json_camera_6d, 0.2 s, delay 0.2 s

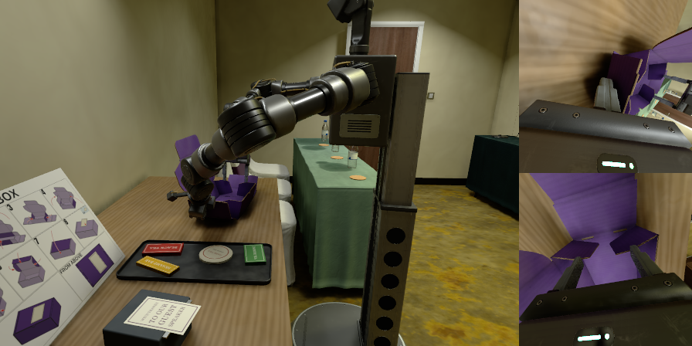R -105 25 1389, -4 98 20, 98 8 -20, 85. L -194 136 1098, -8 51 86, 16 -84 51, 0. Base. Camera 1299, 1 -97 -26
{"right": {"position": [-0.105, 0.025, 1.389], "rotation": [0.211, -0.188, 0.959, 0.977, 0.081, -0.199], "gripper": 0.085}, "left": {"position": [-0.194, 0.136, 1.098], "rotation": [-0.984, -0.177, 0.017, 0.160, -0.843, 0.513], "gripper": 0.000}, "base": [0.000, 0.000, 0.000]}

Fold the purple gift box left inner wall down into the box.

{"right": {"position": [-0.105, 0.034, 1.392], "rotation": [0.212, -0.191, 0.959, 0.977, 0.067, -0.203], "gripper": 0.074}, "left": {"position": [-0.185, 0.102, 1.128], "rotation": [-0.970, -0.225, -0.098, 0.151, -0.861, 0.486], "gripper": 0.039}, "base": [0.000, 0.000, 0.000]}
